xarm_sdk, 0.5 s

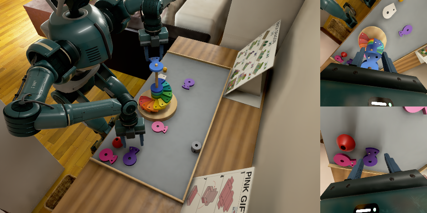R 430 -280 806, 11 -17 -98, 85 53 0, 61. L 379 28 1015, 2 -3 -100, 80 60 0, 49. Base. Camera 714 -606 1564, -27 57 -78, 90 43 -1
right.set_servo_cartesian([430.5, -279.9, 805.8, 179.9, 11.9, 122.3])
right.set_gripper_position(470)
left.set_servo_cartesian([379.4, 28.5, 1015.0, -179.8, 1.9, 126.7])
left.set_gripper_position(376)
base.move(0.0, 0.0, 0.0)

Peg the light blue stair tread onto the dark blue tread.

right.set_servo_cartesian([430.2, -279.7, 763.9, 180.0, 11.9, 122.3])
left.set_servo_cartesian([379.5, 28.2, 937.5, -179.8, 1.8, 127.2])
left.set_gripper_position(301)
